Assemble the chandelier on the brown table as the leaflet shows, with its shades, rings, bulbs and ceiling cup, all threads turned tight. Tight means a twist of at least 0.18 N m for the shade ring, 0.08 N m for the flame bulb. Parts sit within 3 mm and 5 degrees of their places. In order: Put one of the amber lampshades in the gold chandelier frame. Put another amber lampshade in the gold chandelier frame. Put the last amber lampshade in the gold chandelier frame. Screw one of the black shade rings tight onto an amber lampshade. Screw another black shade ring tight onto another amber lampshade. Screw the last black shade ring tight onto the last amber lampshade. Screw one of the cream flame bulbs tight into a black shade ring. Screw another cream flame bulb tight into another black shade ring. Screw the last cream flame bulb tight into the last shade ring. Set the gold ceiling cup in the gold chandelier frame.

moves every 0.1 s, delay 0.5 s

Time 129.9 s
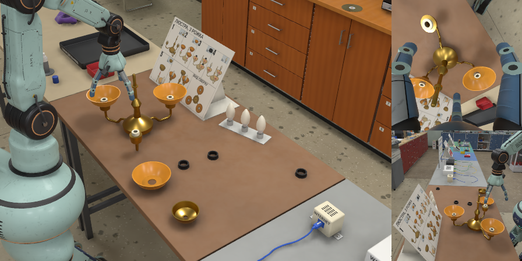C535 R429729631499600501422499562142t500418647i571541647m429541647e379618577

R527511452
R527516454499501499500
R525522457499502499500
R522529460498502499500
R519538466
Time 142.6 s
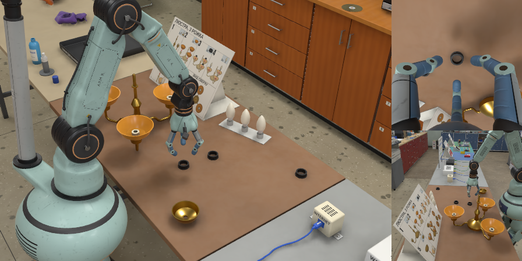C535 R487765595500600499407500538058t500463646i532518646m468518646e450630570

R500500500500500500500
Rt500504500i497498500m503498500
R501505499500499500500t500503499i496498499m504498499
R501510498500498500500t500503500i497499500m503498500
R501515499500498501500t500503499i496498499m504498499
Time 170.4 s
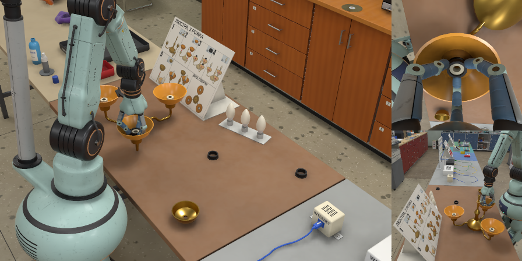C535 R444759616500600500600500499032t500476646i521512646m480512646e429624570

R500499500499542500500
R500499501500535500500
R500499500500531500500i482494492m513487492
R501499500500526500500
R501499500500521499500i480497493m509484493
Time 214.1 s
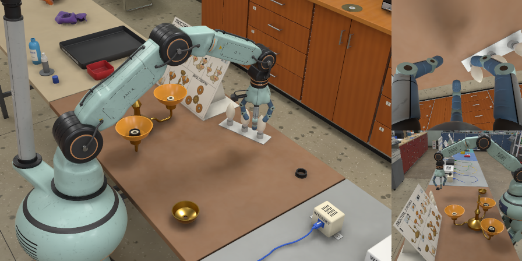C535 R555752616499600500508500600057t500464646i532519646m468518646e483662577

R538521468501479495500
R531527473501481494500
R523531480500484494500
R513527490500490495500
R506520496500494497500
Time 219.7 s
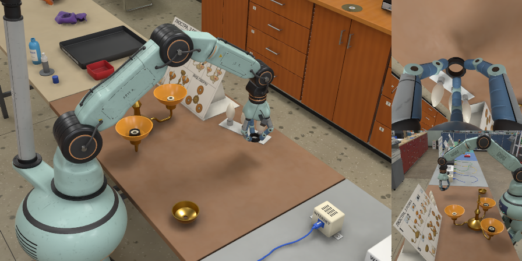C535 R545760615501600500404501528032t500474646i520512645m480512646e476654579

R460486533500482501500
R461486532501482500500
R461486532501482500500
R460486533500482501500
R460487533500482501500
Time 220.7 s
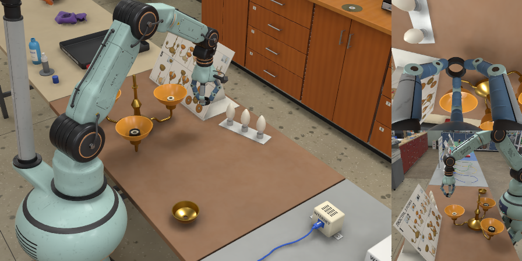C535 R501744651500600500409500459032t500474646i520512645m480512646e452642590

R471502524500485501500
R483508515500489501500
R494511505501493500500
R499509501
hold
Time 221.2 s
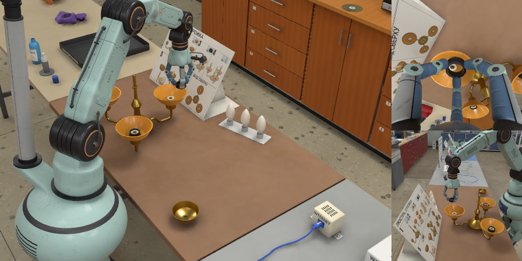C535 R479738669501600500428501430032t500474646i520512645m480512646e443643597

hold
hold
R500504498
R500509497
R500515497
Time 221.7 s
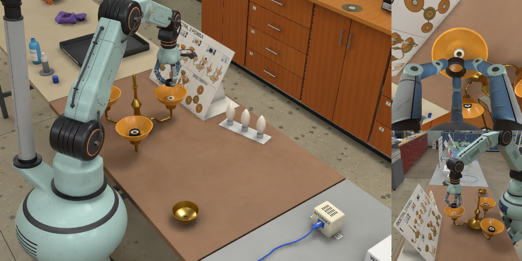C535 R472742674500600500440500420032t500474646i520512645m480512646e442645600

R500519496
R500521496
R501520498
R500516499
R500512499
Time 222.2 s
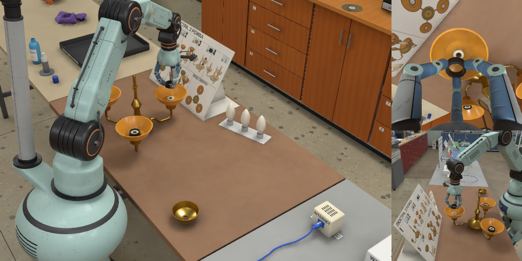C535 R472746674500600500440501420032t500474646i520512645m480512646e443645600

R500507500500500500500
R500506500
R500504500
R500503500500501500500
R500502500500507500500
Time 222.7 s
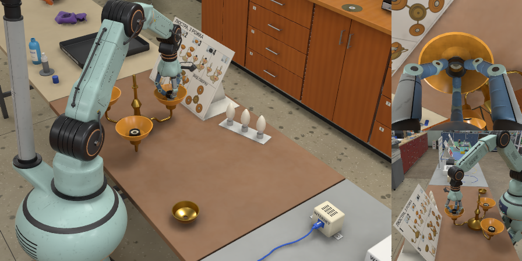C535 R472756672500600500440500420032t500474646i520512645m480512646e444648603

R500501500500514500500
R500501500500525500500
R501501500500536500500
R501501500499544500500
R501501500499549500500
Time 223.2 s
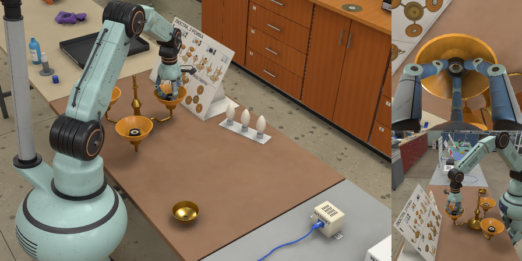C535 R472758672500600500438500421032t500474646i520512645m480512646e444649603

R500501500500550500500
R500501500500553500500
R501501500499552500500
R501501500499551500500
R500501500500551500500
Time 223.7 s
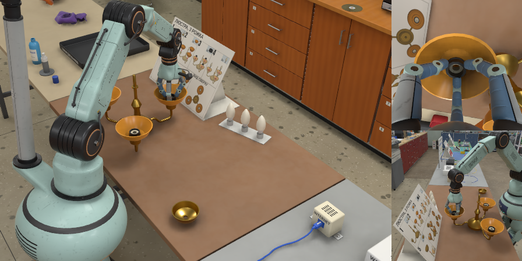C535 R472758673500600500402500481032t500475646i520512645m480512646e444649604

R500501499500551500500t500511496m514489492
R500501499500552500500
R500501499500553500500
R500501500500553501500
R500501500500552501500
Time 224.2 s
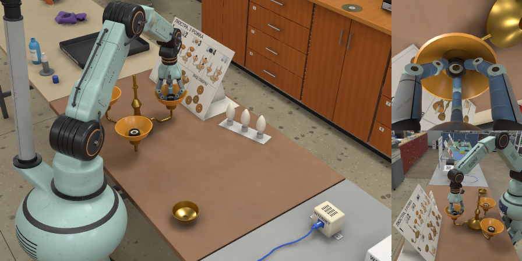C535 R472758673500600500423500564032t500474646i520512645m480512646e444649604

R500501499499552500500
R499501499499552500500
R499501500500551500500
R499500500500552500500
R499500500500551500500
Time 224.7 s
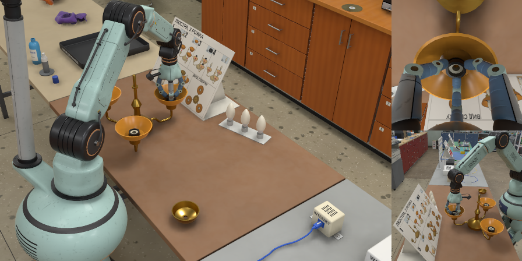C535 R473758673500600501510499600032t500474646i520512645m479512645e445649604

R499501500500551500500
R498501500500553500500
R498501500500552500500
R498501500500551500500
R499500501500552500500
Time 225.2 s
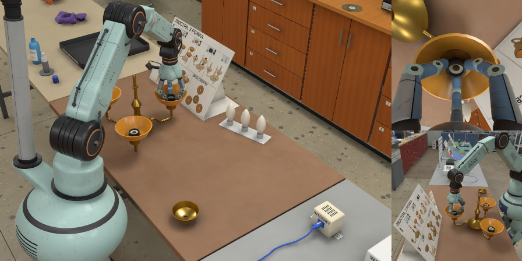C535 R473758673500600500588500547032t500475646i520512645m479512645e445650604

R499500501500551500500
R499501501500552500500
R499501501500551500500
R499500501500550500500
R499500501500544500500
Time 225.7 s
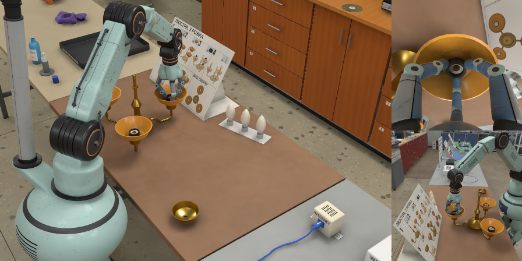C535 R473758673500600500583500445032t500475646i520512645m479512645e445650604

R500501501500534500500
R500500501500520500500
hold
hold
hold
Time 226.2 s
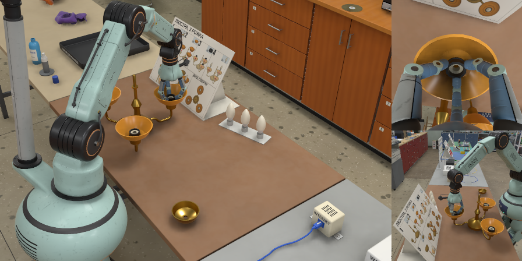C535 R473758673500600500513500401032t500475646i520512645m479512645e445650604

R500501501500498500500t500506498i492495497m508495497
R500501501500495500500t500501500i499500500m501500500
R500500501500492500500t500498500i502501500m498501500
R500501501500488500500t500496500i503501500m498501500
R500501500500477500500t500497500
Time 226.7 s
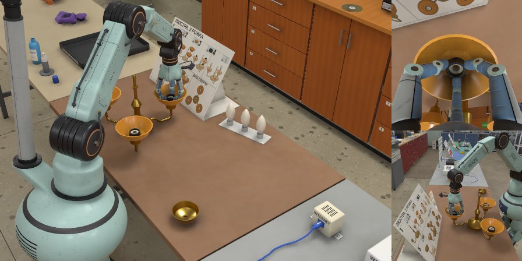C535 R472758673500600500488500401032t500475646i520512645m479512645e445650604

R500500500500465500500t500499500m499501500
R500499500501455500500
R500500500501449500500
R500500500500445500500t500499500i502501500m498501500
R500500500500445500500i503501501
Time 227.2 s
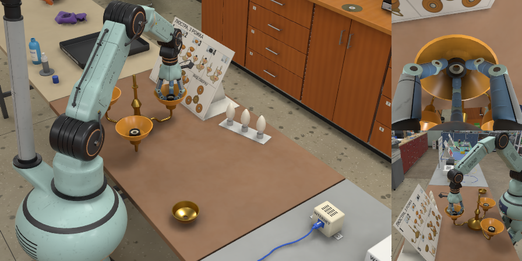C535 R472758673500600500504500400038t500472646i522514645m477513646e445650604

R500500500500445500500
R500499500500446500500t500499501i502501501m498501501
R500499500500445500500
R500500500501445501500
R500500500500445501500i501500500
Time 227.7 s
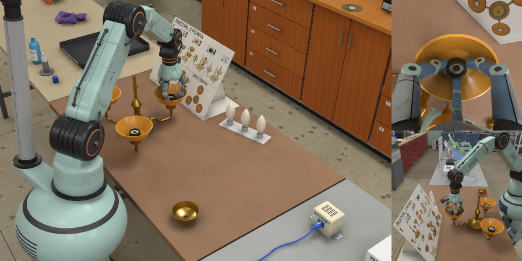C535 R472758673500600500586500450042t500470646i524515646m475515646e445650604

R500500500500445500500
R500500500500446500500
R500500500500445500500
R500500500500446500500
R500500500501446500500
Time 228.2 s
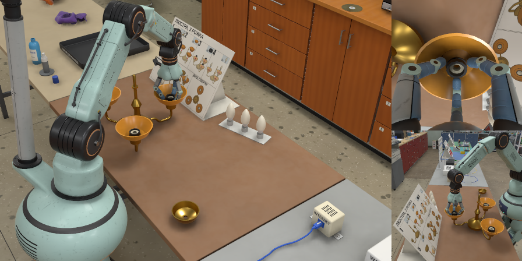C535 R472758673500600500588500548045t500469647i526515647m473515647e445650604

R500500500501445500500
R500499500500445500500
R500499500500445500500
R500500500500445500500
R500500500500446500500
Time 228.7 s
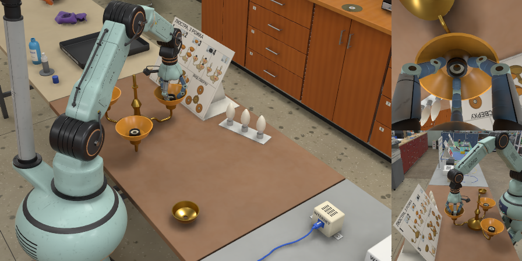C535 R472758673500600500515500599045t500469647i527515647m473515647e445649604

R500500500500448500500
R500500500500455500500
R500500500500464500500
R500500500500480500500
hold
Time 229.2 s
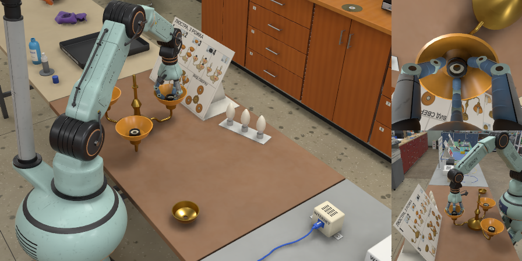C535 R472758673500600500422500563045t500469647i527515647m473515647e445649604

hold
R500500500500503500500t500506500i495497500m506497500
R500500500500505500500t500513500i490494500m511494500
R500500500500506500500i490494500
R500500500500509500500t500504498i495497498m505497497
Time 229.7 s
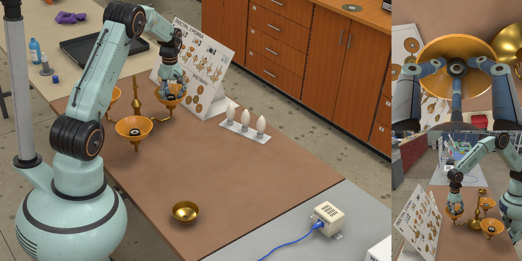C535 R472758673500600500400500505045t500469647i527515647m473515647e445650604

R500501500500518500500t500508495i489494494m512492493
R500501500500529500500t500514492i482490490m518488489
R500500500500539500500i483491491m517489491
R500499500500547500500t500513494
R500499500500549500500
